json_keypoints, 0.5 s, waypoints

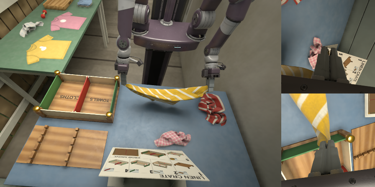R 413 -245 1053, 35 1 -94, 94 0 35, 3. L 414 258 1049, 75 11 -65, 65 9 76, 5. Base. Camera 877 -158 1644, -56 2 -83, -6 100 6
{"right": {"points": [371.4, -245.9, 1165.7, 402.3, -244.8, 1049.2, 423.8, -244.9, 1057.2]}, "left": {"points": [324.2, 244.9, 1127.6, 422.3, 258.7, 1058.7, 405.7, 256.5, 1039.5]}, "base": [0.0, 0.0, 0.000]}

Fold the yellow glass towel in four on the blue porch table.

{"right": {"points": [408.3, -245.6, 1124.0, 440.7, -244.8, 1007.7, 464.7, -244.8, 1017.3]}, "left": {"points": [362.3, 241.9, 1084.1, 461.3, 256.1, 1016.9, 447.2, 254.3, 999.4]}, "base": [0.0, -0.2, 0.000]}
